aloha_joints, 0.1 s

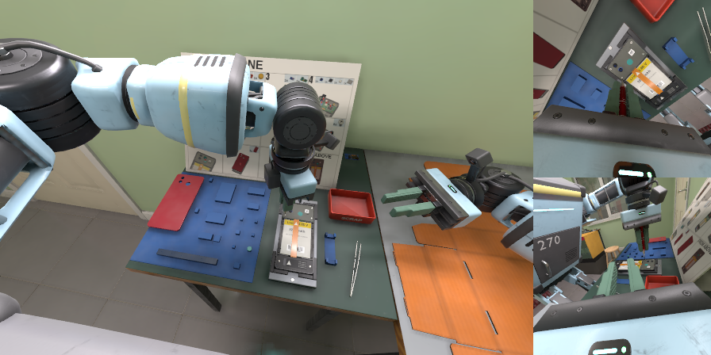R joints 87 54 -65 86 -19 81 -97, 477 -191 111, -32 95 0, 95 32 0, 20. L joints 132 14 -100 97 98 -82 -163, 481 9 70, -1 0 -100, -91 -43 1, 10. Torso joints 304. Base. Head 9 49. Camera 223 12 439, 65 10 -75, 15 -99 0
[2.309, 0.248, -1.740, 1.694, 1.707, -1.427, -2.851, 0.09, 1.522, 0.948, -1.126, 1.499, -0.331, 1.410, -1.686, 0.18, 0.304, 0.000, 0.000, 0.000, 0.152, 0.849]

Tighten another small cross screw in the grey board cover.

[2.310, 0.247, -1.756, 1.694, 1.712, -1.410, -2.495, 0.00, 1.513, 0.942, -1.130, 1.488, -0.333, 1.415, -1.695, 0.18, 0.309, 0.000, 0.000, 0.000, 0.153, 0.848]
